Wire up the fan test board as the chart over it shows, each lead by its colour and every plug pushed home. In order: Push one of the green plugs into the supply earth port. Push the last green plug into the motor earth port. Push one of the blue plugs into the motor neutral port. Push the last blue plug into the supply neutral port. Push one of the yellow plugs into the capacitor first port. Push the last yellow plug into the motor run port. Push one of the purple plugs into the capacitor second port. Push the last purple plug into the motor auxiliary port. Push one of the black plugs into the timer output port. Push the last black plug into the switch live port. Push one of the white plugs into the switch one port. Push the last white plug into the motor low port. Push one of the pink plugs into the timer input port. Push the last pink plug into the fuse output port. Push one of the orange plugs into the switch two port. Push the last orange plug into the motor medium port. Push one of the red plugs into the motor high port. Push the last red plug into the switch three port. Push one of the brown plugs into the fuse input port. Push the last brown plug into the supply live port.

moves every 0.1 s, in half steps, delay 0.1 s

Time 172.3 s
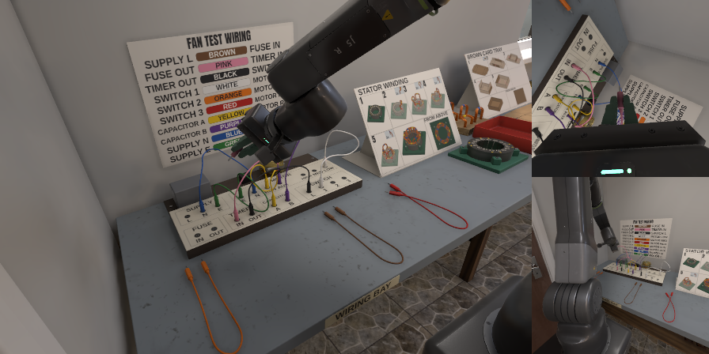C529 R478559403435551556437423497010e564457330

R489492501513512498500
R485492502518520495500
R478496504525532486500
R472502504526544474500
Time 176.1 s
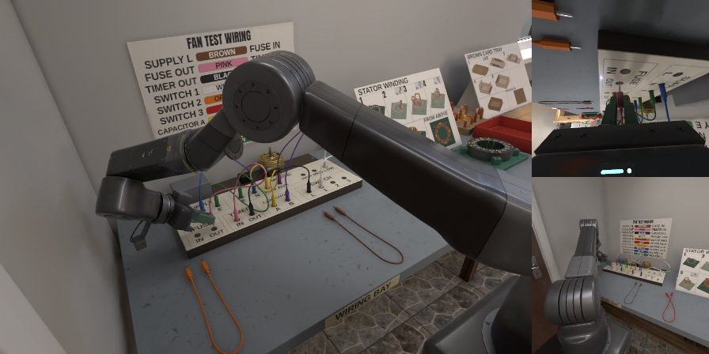C529 R456605403556564552431501573011e500517351

R502512501
R502514501
R504516499
R504520501498500501500
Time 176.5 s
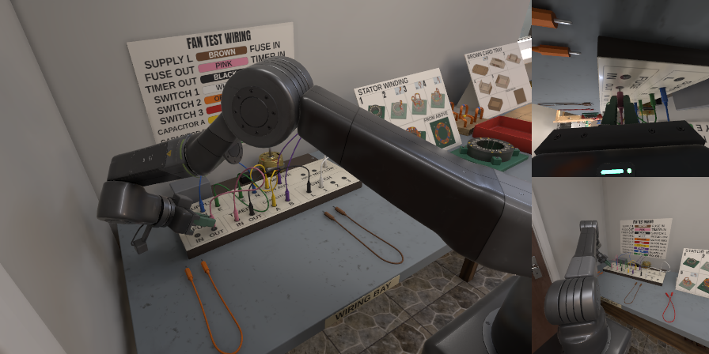C529 R456607403556564552431501573011e500519351

R504522501497500503500
hold
hold
R504504499498500499500
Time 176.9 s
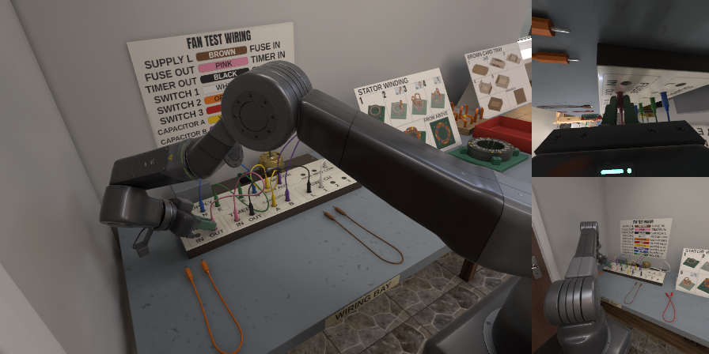C529 R456609403556564552431501573011e499520351

R502498499
R502496499500500500500
hold
hold
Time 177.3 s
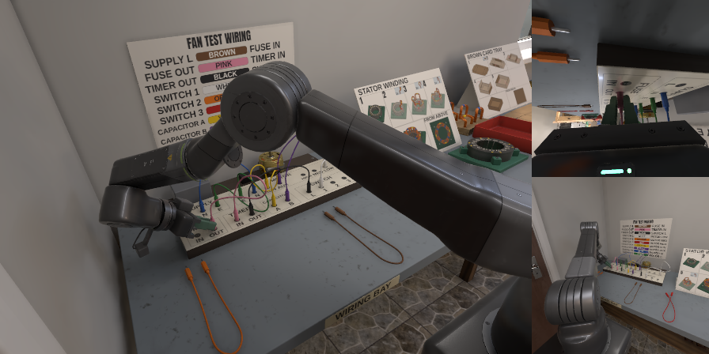C529 R456609403556564552431501572011e499520351

hold
hold
hold
R502496499500500500513
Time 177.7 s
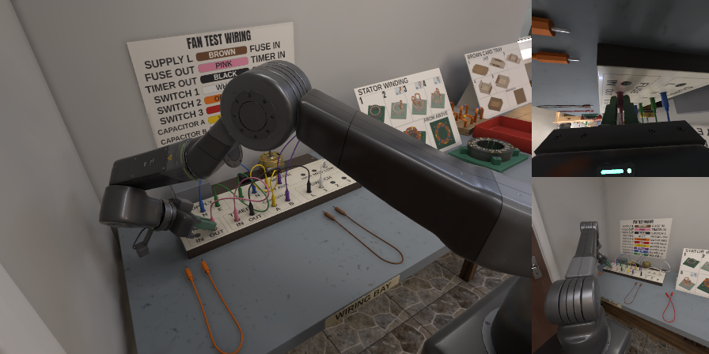C529 R456609403556564552431501572011e499520351

hold
hold
hold
hold
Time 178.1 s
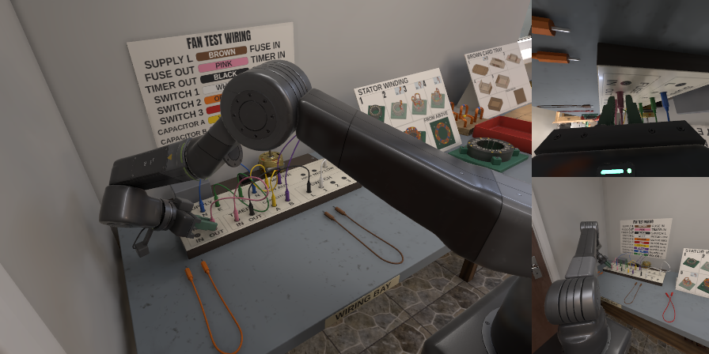C529 R456609403556564552431501572024e499520351

R502500499
R502494499
R502478499
R502454501
R502420501
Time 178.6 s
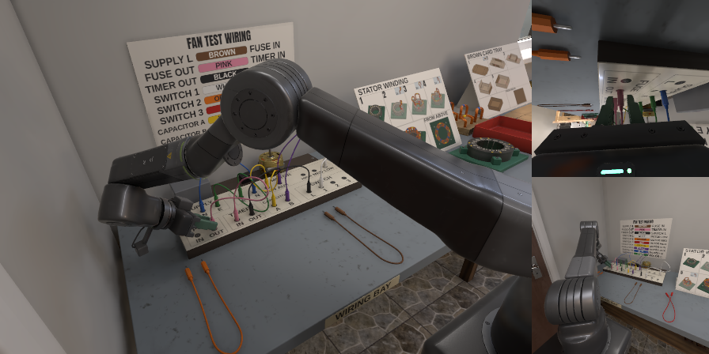C529 R456607403556564552431501572024e500519351

R502390499
R504370495501500502500
R503364490503498505500
R504362487506496510500
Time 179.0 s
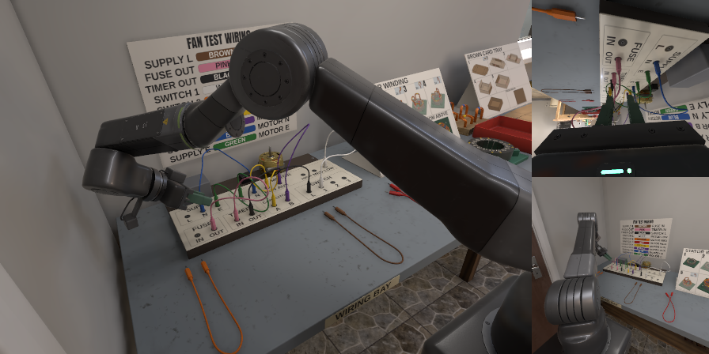C529 R455586402555565553431500572024e505507348

R505366481512492510500
R508376477523482507500
R509392476535470500500
R510412480548456491500
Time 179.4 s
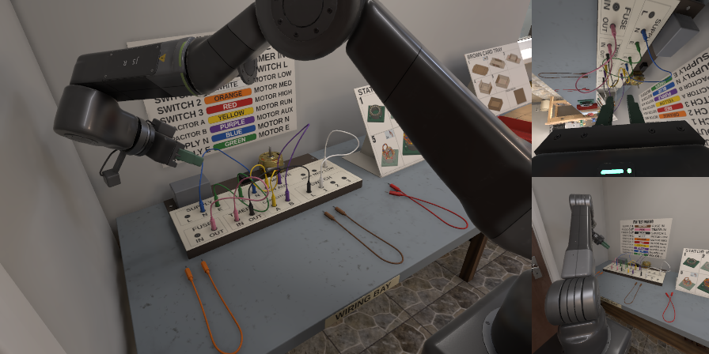C529 R456555398545560566424487564024e518485337

R507432481554444480500
R505448481553438474500
R504458480550434471500
R502466480545430467500
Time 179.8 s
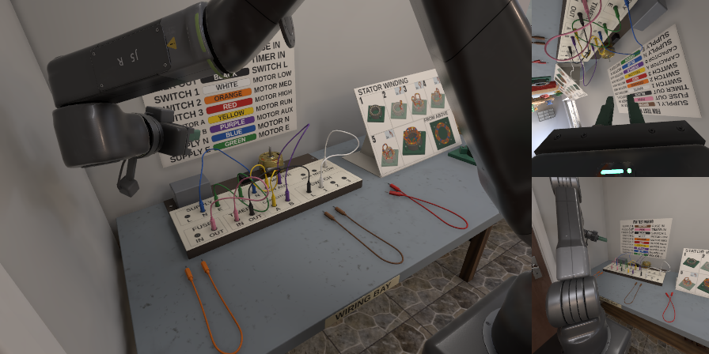C529 R457542394516524596403484520024e528474324

R501472475541428464500
R501478473538428461500
R499484468534426460500
R499492466531426457500
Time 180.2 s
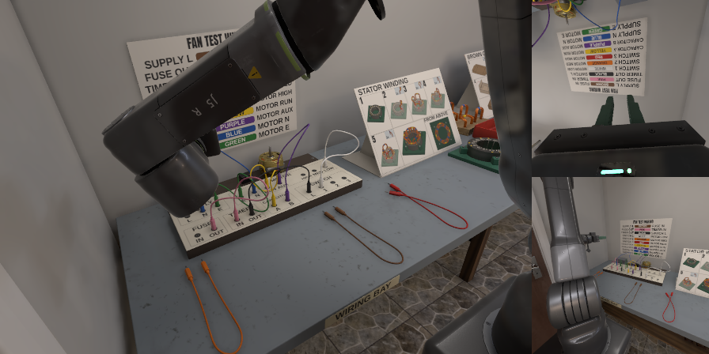C529 R457536389466498594407513466024e540466319

R500500463528428454500
R501508461526430451500
R503514461525434449500
R502522465526440445500
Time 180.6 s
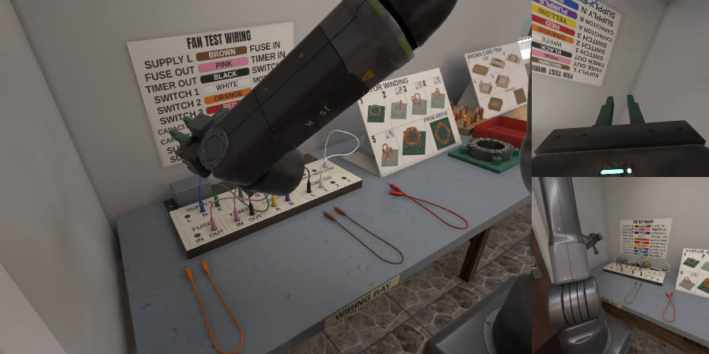C529 R457537381422502563447550432024e553460320

R502528470529444444500
R504532472532450440500
R505538476536454440500
R505542481540458439500
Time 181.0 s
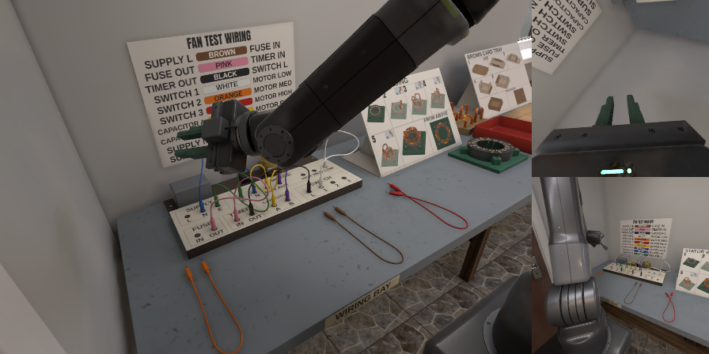C529 R457543375410526535495574433024e560457321

R508544488542462439500
R507540491541468443500
R506538493541474449500
R504536493540476453500
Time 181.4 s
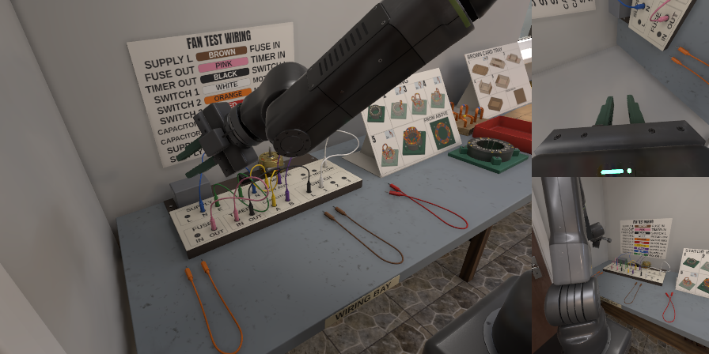C529 R458553372421556523546581463024e561457322

R504536493539480459500
R505534497538482463500
R504536499541482464500
R503544497549478458500
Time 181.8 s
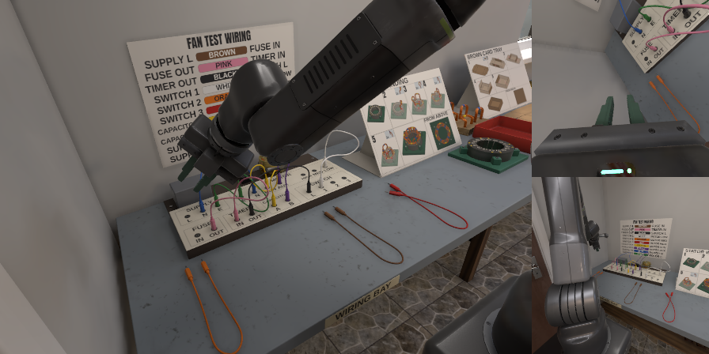C529 R459560371437572531574567495024e557459322

R503552497557474454500
R500568494559470452500
R498584491555470453500
R499602487538476461500
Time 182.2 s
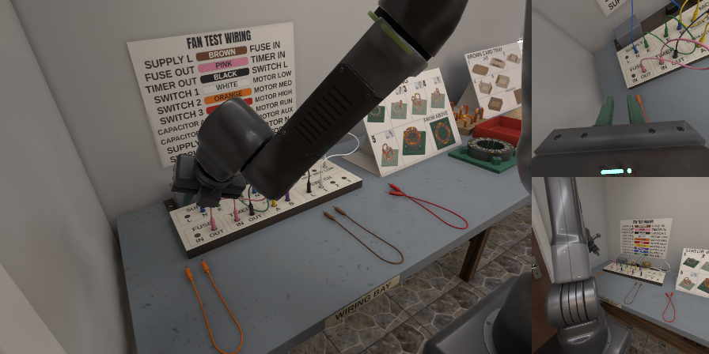C529 R459572370454573551589534531024e545463323

R502612486519484470500
R504604487507490477500
R503584488499496483500
R504558493496498491500
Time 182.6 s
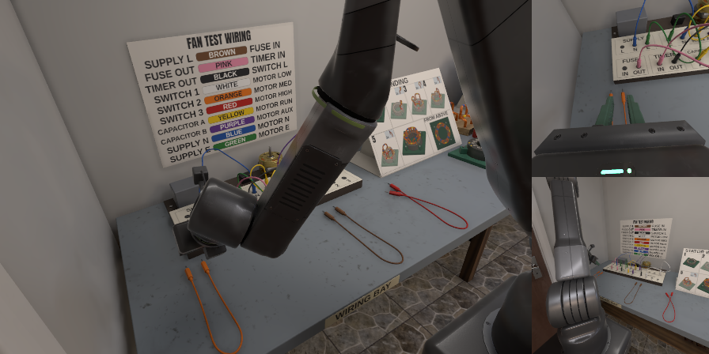C529 R459595368465573559588504547024e526475325

R504534495497500495500
R503514497499500498500
hold
hold
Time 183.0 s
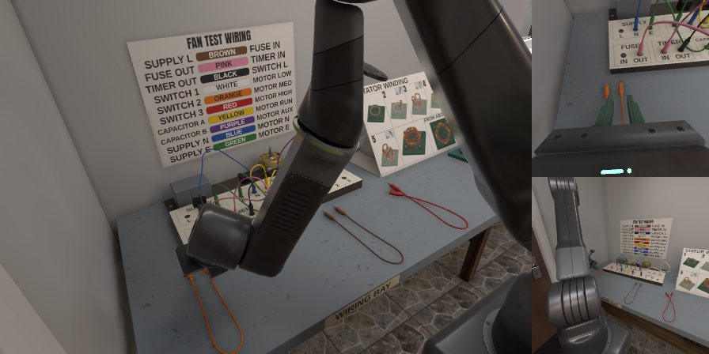C529 R459604366468576557588500548024e520480326

hold
R497510512502500501500
R489524524505500504500
R484540535507500504500
R483548537507500504500
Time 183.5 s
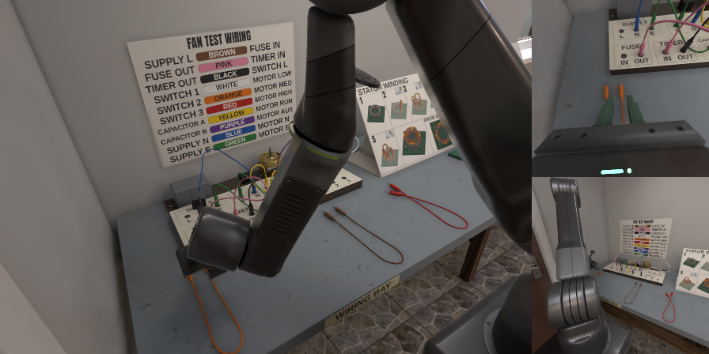C529 R458606369468574559588500548024e518483328

R485546531
R490538520503498503500
R497526512
R501516504
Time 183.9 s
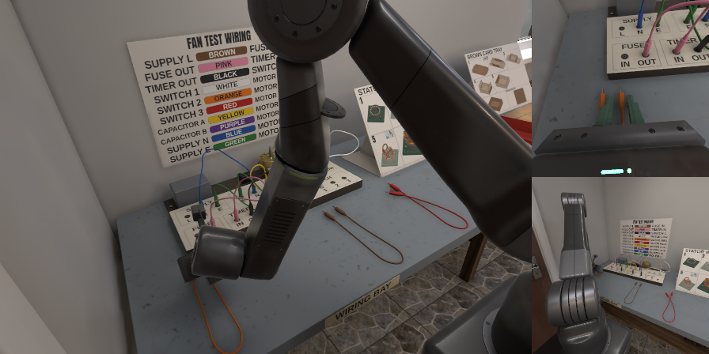C529 R454616375466571561588500548024e511492335

hold
hold
R502498501500500500476
hold
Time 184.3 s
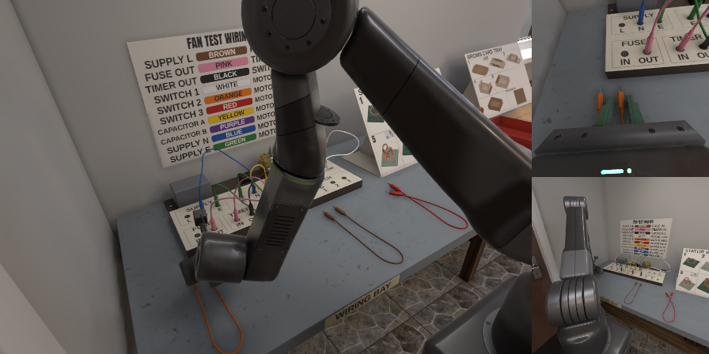C529 R454618376466571562587500549024e510494336

hold
hold
hold
hold
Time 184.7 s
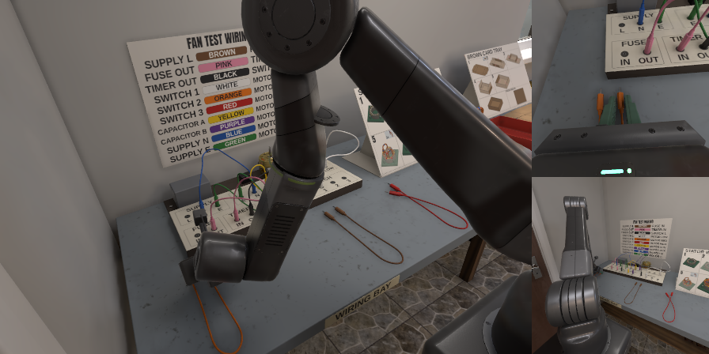C529 R454619376466571561587500549011e510494336

hold
hold
R503478497
R508456494
R520430489
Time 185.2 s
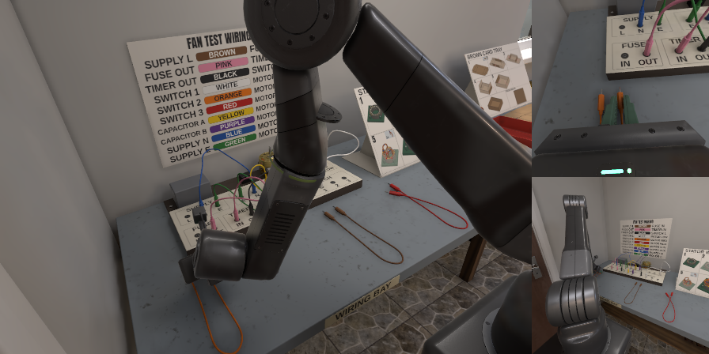C529 R454616376466571561587500549011e511493335

R536416490501502498500
R565416491499504498500
R593428495499506498500
R612436501499508496500
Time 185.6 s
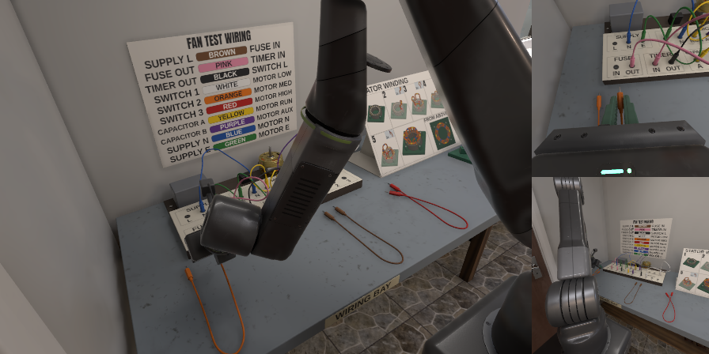C529 R464599374467572562588500547011e523479330

R622442503499510496500
R624446510501512498500
R626450519500514500500
R624460531500520500500
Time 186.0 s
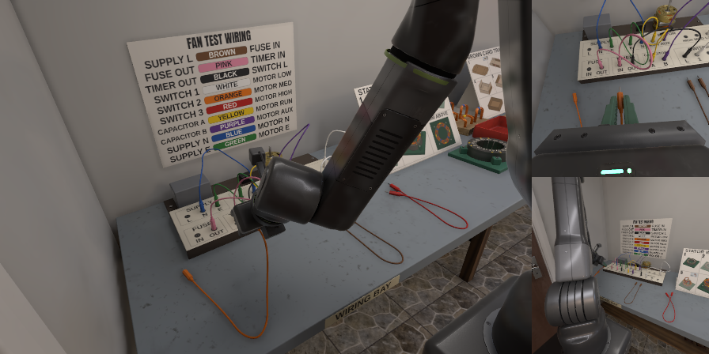C529 R489587375473572564591498541011e543465328

R622468545497528503500
R616478554492538512500
R610484558486546521500
R598488557480554534500
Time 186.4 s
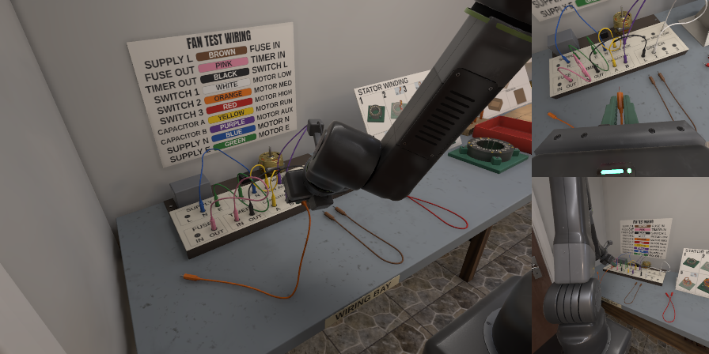C529 R517580387484575565599509515011e565457328

R587490552475562543500
R576492549473566551500
R565494548472568554500
R556496551471568556500
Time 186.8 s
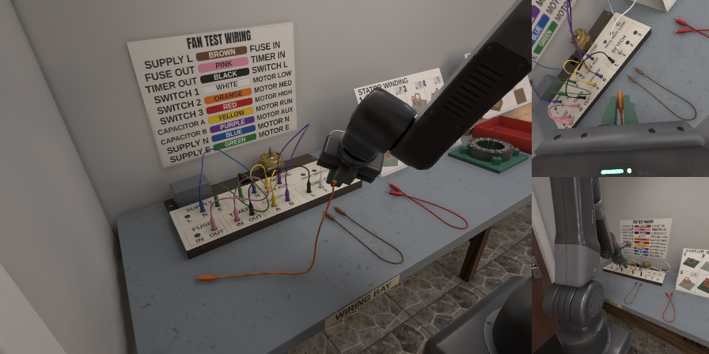C529 R534579397484581556584541464011e576455329

R549500555470568556500
R539506561467568557500
R528510568466568561500
R521514579464568562500
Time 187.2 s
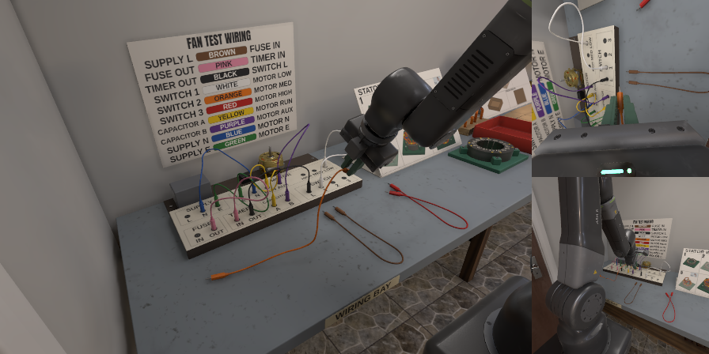C529 R542580410473584546532553421011e579456336

R517516588461566564500
R512520595459562565500
R508522602459556563500
R508526604463548556500
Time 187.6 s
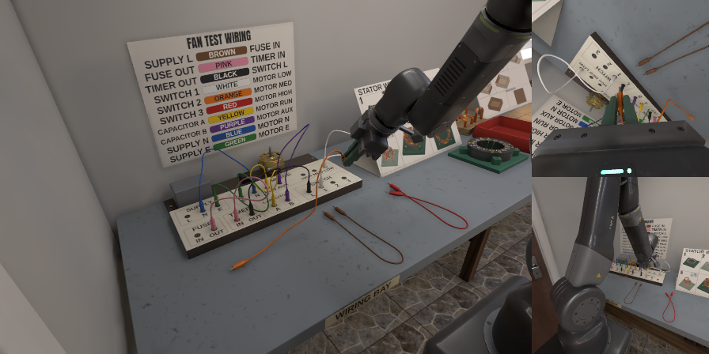C529 R545584428456581539477531408011e582461352

R505532599470540548500
R498546574480526534500
R491558545491514518500
R487560523
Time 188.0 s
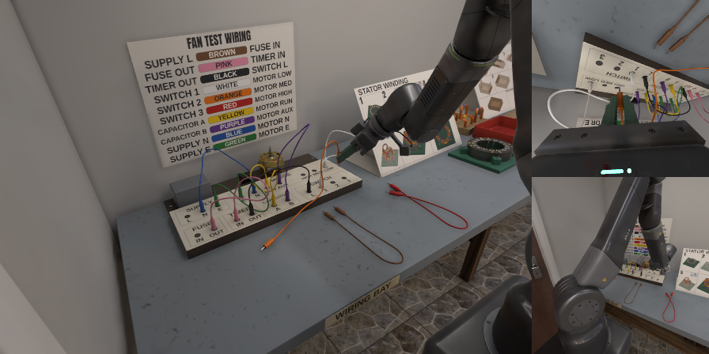C529 R545593447441572536449501414011e585473374

R485554508500502500500
R489538503500500500500
R494522500
R499508498
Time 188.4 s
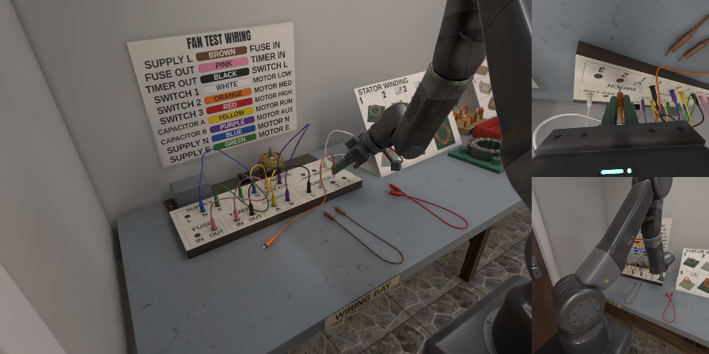C529 R543603450440572536448499415011e581482385

hold
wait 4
R499498498
R497500497
hold
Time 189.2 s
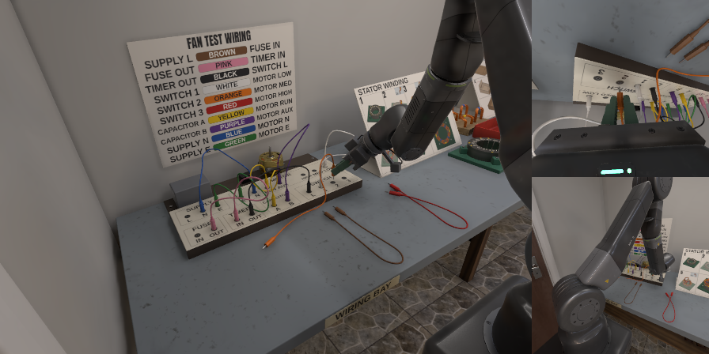C529 R542604450440572536448500415011e581482385

hold
hold
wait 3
R501502498501500502500
R501504496503500505500
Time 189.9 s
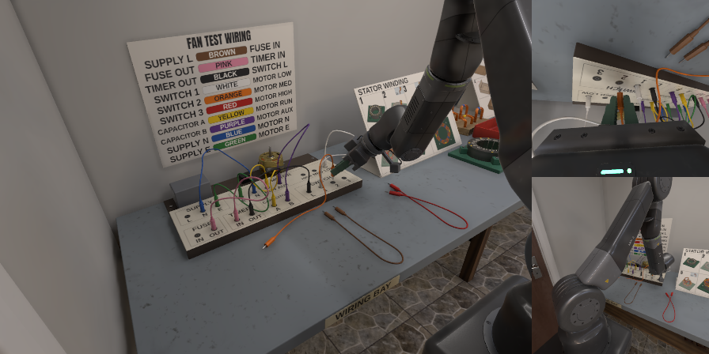C529 R542604449440572536448500415011e581482385

R501508496503500505500
R501508498
R501510498
R499512498
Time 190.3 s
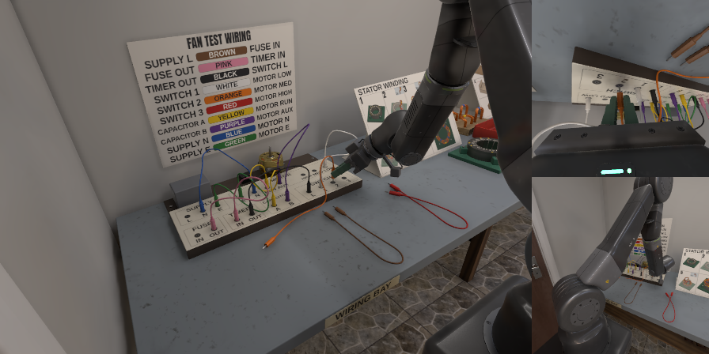C529 R542606449438570537448499415011e581484386

R499514498
R499518498
R498522499499500498500
R498520499497500497500
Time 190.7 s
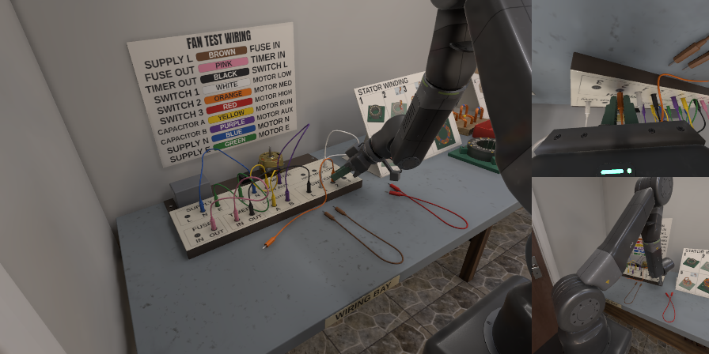C529 R542608449438569537448500415011e580486388

R496520499
R499512498
R499504498
R501498496500500500500
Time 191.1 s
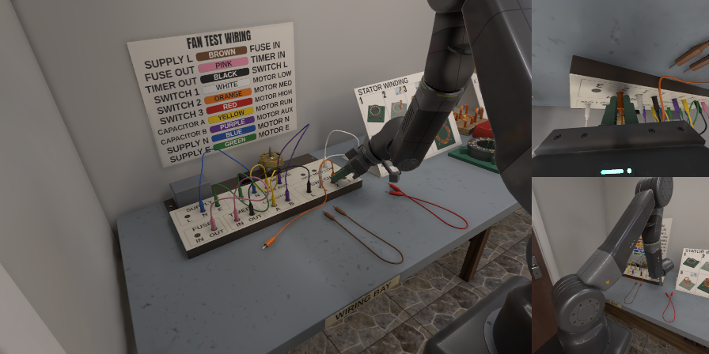C529 R542610449438569537448499415011e580487389

R501496496
hold
hold
R501496496500500500513
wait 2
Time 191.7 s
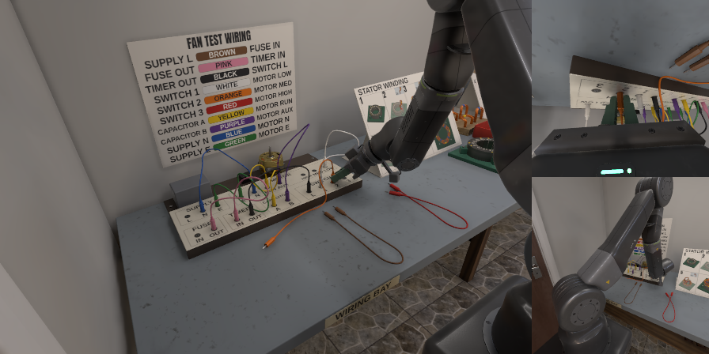C529 R542610449438569537448499415011e580487389

hold
hold
hold
R503492497
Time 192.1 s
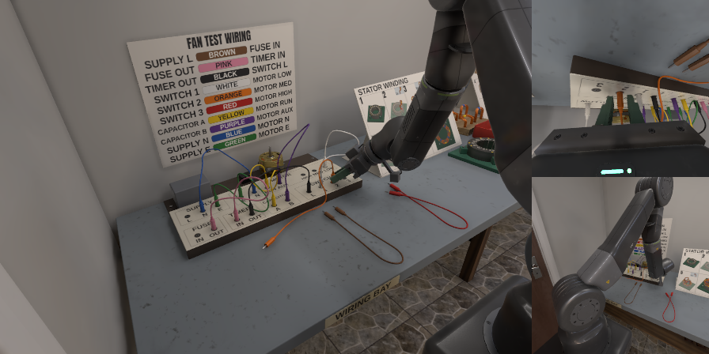C529 R542609449438569537448499415024e580486389

R510478493
R523452486
R536424477
R542404470502498499500
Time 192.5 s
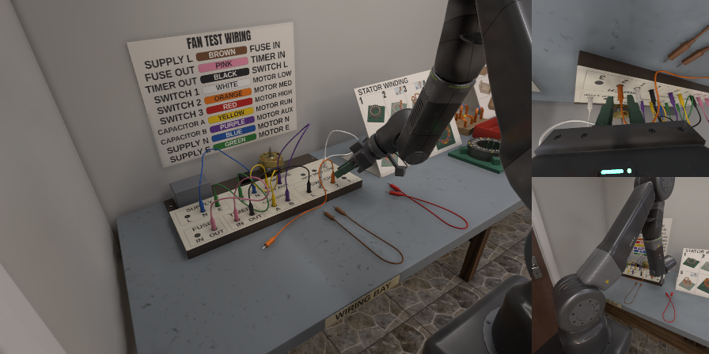C529 R546602447438569537448499415024e583483385

R541394466505494497500
R521398462514480494500
R491414458527458485500
R466434457543438479500
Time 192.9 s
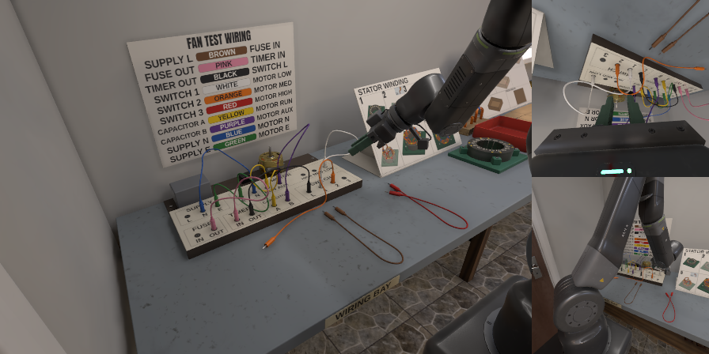C529 R552581440437569536457508410024e591468368

R451450459555422476500
R446462462562414474500
R448472464563412474500
R452480465565412477500
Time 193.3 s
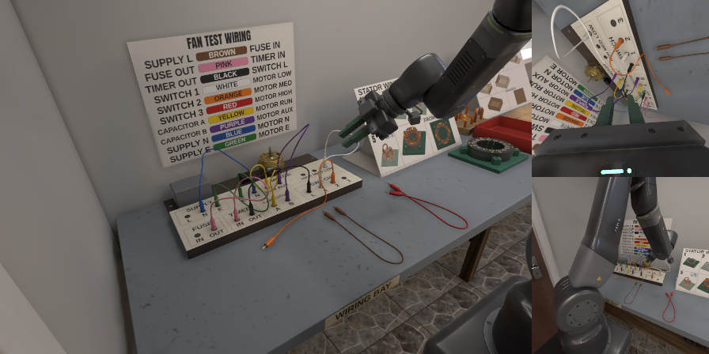C529 R541570431432569525525553419024e589463356

R454488466564410481500
R455494467563410483500
R457500469563410485500
R457506469562408488500
